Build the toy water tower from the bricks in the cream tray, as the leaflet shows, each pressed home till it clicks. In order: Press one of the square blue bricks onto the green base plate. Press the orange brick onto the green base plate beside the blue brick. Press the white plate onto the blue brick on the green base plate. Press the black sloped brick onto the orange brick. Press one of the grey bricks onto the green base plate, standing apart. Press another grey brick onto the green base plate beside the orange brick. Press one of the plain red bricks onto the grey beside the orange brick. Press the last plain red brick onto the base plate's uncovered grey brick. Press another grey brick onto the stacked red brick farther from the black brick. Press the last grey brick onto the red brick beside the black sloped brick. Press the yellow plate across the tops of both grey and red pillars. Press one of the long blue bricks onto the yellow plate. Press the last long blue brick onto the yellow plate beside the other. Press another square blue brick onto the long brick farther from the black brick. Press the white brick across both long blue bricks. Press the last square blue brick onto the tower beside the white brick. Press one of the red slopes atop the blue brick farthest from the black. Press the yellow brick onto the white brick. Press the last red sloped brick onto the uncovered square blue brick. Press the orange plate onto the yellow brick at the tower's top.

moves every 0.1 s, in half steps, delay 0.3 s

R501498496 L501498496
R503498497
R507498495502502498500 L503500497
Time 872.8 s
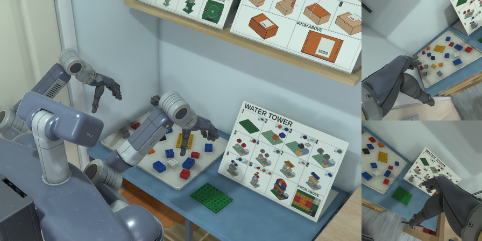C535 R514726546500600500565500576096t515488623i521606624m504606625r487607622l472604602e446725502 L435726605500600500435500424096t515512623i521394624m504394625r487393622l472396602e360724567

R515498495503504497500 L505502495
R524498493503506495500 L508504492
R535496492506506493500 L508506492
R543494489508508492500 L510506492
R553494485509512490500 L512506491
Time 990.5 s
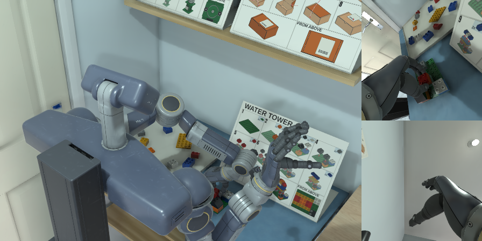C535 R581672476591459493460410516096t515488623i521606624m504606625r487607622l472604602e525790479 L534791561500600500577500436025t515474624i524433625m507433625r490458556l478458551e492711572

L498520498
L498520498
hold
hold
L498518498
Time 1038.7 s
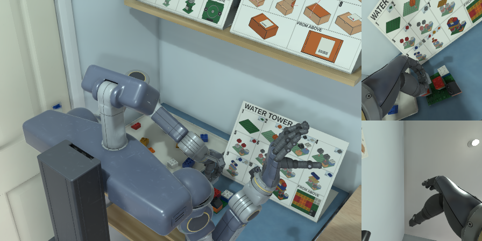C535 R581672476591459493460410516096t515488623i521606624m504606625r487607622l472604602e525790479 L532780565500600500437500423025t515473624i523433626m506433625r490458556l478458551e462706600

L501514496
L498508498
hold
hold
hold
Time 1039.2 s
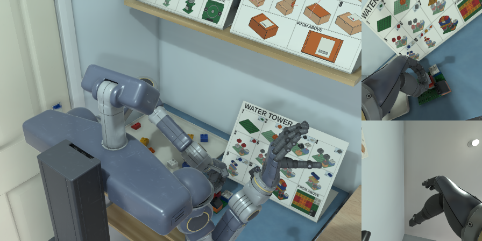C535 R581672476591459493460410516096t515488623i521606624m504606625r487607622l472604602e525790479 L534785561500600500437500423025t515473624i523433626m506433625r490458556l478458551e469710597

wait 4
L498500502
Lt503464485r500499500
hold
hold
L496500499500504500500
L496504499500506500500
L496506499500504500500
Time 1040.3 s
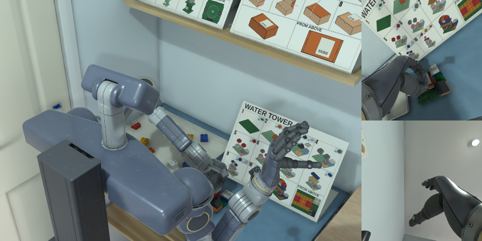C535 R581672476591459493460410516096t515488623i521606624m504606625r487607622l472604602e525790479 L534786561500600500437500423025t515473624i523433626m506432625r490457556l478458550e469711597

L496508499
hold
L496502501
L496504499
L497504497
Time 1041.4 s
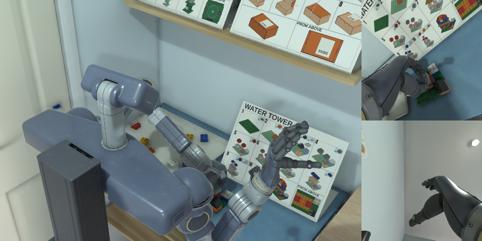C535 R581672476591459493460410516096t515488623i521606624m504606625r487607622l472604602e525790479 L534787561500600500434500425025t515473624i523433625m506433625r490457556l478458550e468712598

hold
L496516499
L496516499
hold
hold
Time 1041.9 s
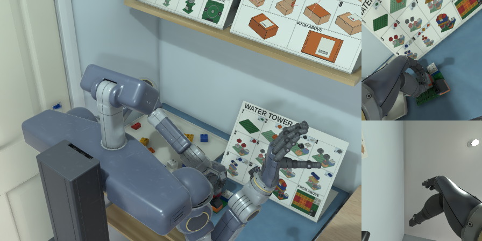C535 R581671476591458493460410516096t515488623i521606624m504606625r487607622l472604602e524790479 L534788561501600500434501425025t514473624i523433625m506433624r490457556l478458550e468712597

L496518499
L496520499
hold
L496518499
L496510499
L496500499t503471490i499515496m500513496
L496500499t501490498i500505499m500505499
Lt500501500i500499500m500499500
Lt500502500i499498500m500498500
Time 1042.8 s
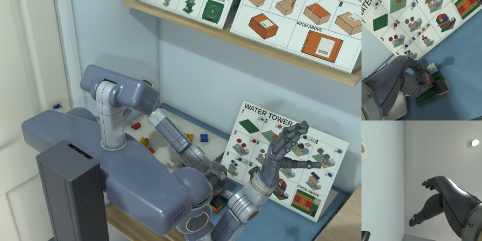C535 R581672476591459493460410516096t515488623i521606624m504606625r487607622l472604602e524790479 L534788561500600500434500425025t514473624i523433625m506433624r490457556l478458550e468712598

Lt500502500i499497500m500497500
Lt500503500i500496500m500497500
Lt500505500i500496500m500495500r500502504l500501504
Lt500503500i501498500m500497500r500501504l500501503
Lm500500501r500502507l501502505
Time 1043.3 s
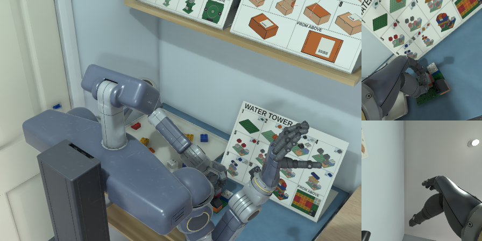C535 R581672476591459493460410516096t515488623i521606624m504606625r487607622l472604602e525790479 L534788561500600500434500425031t515476624i523430626m506430625r490457556l478458550e468712598

Lm500501500l500501502
L498498500r500500503l500500502
Lr500500502l500500502
Lr500500502
L498498500
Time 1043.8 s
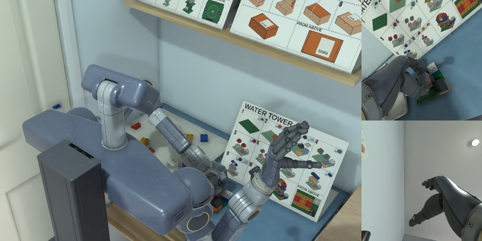C535 R581672476591459493460410516096t515488623i521606624m504606625r487607622l472604602e525790479 L534788561500600500434500425038t515480624i524427626m506427626r490460563l478460556e468712598

L498490500r500500501l501500502
L498482500r500500501
L496474499
L496468499l500501501e494476501
L498472500
L500484500
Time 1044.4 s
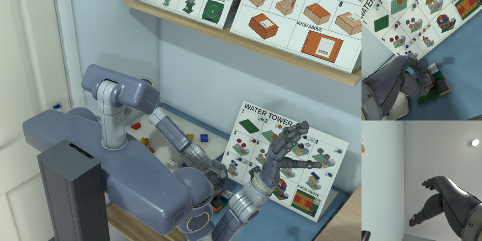C535 R581672476591459493460410516096t515488623i521606624m504606625r487607622l472604602e525790479 L534786561500600500434500425037t515480624i524427626m506427625r490460566l479460559e468711598

L498492500
hold
hold
hold
Li500499500m500501500
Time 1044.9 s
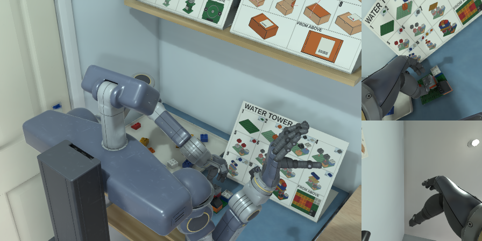C535 R581672476591459493460410516096t515488623i521606624m504606625r487607622l472604602e526790480 L534781561500600500434500425037t515480624i524427626m506427625r490460566l478461560e467707598

Lt500507501i498491501m499509496
Lt500519501i495479501m499521480
Lt500527499i495473499m500527461
Lt501525498i494478497m501518457
Lm501507473
hold
Lm500500497
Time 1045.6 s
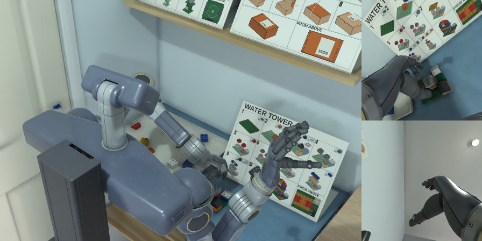C535 R581672476591459493460410516096t515488623i521606624m504606625r487607622l472604602e526790480 L534781561500600500434500425054t514497626i520406627m505450603r490460566l478461560e467707598

hold
hold
hold
hold
hold
L497490503500502500500t499492502i499503501
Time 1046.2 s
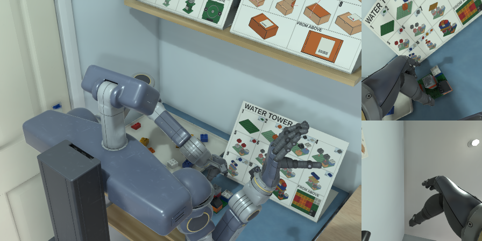C535 R581672476591459493460410516096t515488623i521606624m504606625r487607622l472604602e526790480 L534781561500600500434500425071t516512623i516395624m506457575r490460566l478461560e467707598

L495482513t499484501i499511501
L487478530500502498500t500484498i500512501
L481480547500504498500t500489495i500512497
L477484565500504500500t500490489i500511489e436484529
L472490578500504500500t501490485i501513483e426484528
L471496582500506500500t501488487i501510486e420492527
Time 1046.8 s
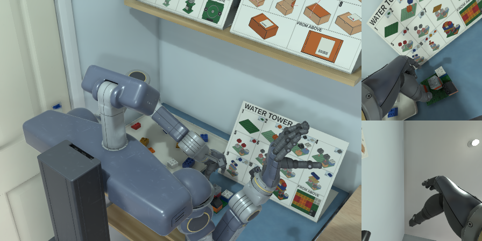C535 R581672476591459493460410516096t515488623i521606624m504606625r487607622l472604602e526790480 L532777566500600500433500426048t515496623i515407625m506457575r490460566l478461560e463706600

L471500584500506500500t501490493i501510493e421496521
L471502584500504500500t499498499i499500501m500500499e425498516
L473504584500504500500t501491497i502509497m500500497r500500498l501499498e432502511
L473506582500506500500t500499500i500502499m500499500r500501500l501500500e432504509
L471508582500506500500t501493498i502510496m500500499r500500499l500500499e439506505
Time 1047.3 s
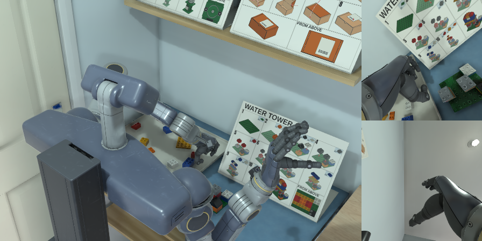C535 R581672476591458493460410516096t515488623i521606624m504606625r487607622l472604602e525790479 L525776588500600500429500429023t516479607i516426608m506457575r490460566l478461560e443702607

L471512582500504500500t500503501i499499501m500500502r500500501l500500501e448508503
L471512582500504498500t500502500e451510501
L473514582500504498500m500500501e457512500
L473516582500504500500
L472520580502506500500i500499500
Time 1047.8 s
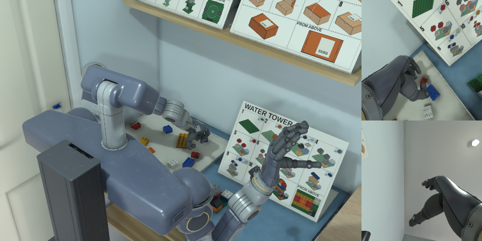C535 R581672476591458493460410516096t515488623i521606624m504606625r487607622l472604602e525790479 L518778611500600500426499433016t517476606i517432607m506456574r490460566l479461559e425703609

L472522578502506500500
L474526578500504500500e484524500
L475528574500504498500e487528501
Re500500500 L480530559500506498500e493532503
L483532545502506500500
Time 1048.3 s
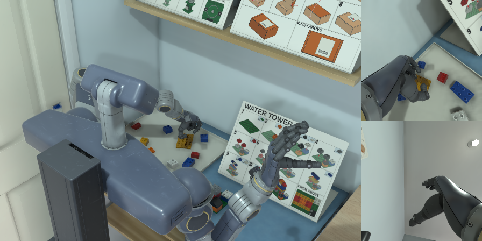C535 R581672476591458493460410516096t515488623i521606624m504606625r487607622l472604602e525790479 L510784634500600500423499436020t516478606i517429608m506456574r490460566l479461560e416709609

L489528528502504500500
L495522513
L497514503500502500500
L498506502
L500502500
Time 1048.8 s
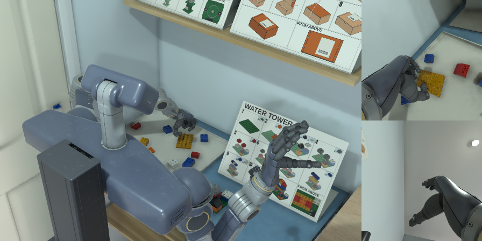C535 R581672476591458493460410516096t515488623i521606624m504606625r487607622l472604602e525790479 L506792647500600500420500440020t517478606i517429608m506456574r490460566l479461560e414716609

hold
hold
hold
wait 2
L501498496
hold
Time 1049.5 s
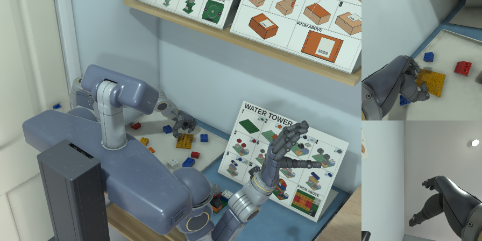C535 R581672476591458493460410516096t515488623i521606624m504606625r487607622l472604602e525790479 L506794648500600500420500441020t517478606i517429608m506456574r490460566l479461560e414719609

hold
L498498498
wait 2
L498504498
L498512498
L498520498
L500524498
L500522498e510510502
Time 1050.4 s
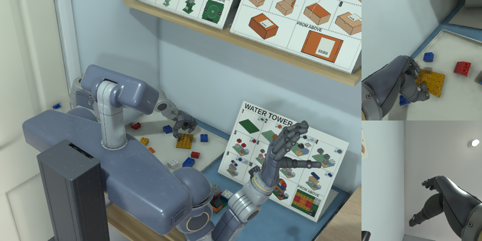C535 R581672476591458493460410516096t515488623i521606624m504606625r487607622l472604602e525790479 L506795648500600500420500441020t517478606i517429608m506456574r490460566l479461560e414719609

Re500500500 L498520498e508506502
L498514498
L498508498
hold
L500502498t500500501
